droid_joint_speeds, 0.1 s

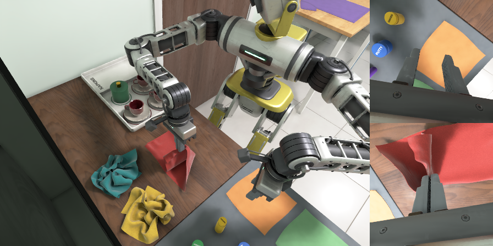R joints 83 24 -79 96 85 -91 85, 447 -36 93, 3 13 -99, -24 -96 -13, 2. L joints 90 54 -78 100 97 -94 -31, 456 223 153, 4 -17 -99, -98 -19 0, 36. Torso joints 318. Base. Camera 813 236 750, -53 -38 -76, -63 78 5

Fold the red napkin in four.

[-0.11, 0.46, 0.10, 0.39, 0.01, 0.10, -0.08, 0.99, 0.00, -0.01, 0.00, 0.00, 0.00, 0.00, 0.01, 0.67, 0.000, 0.000, 0.000, 0.00]
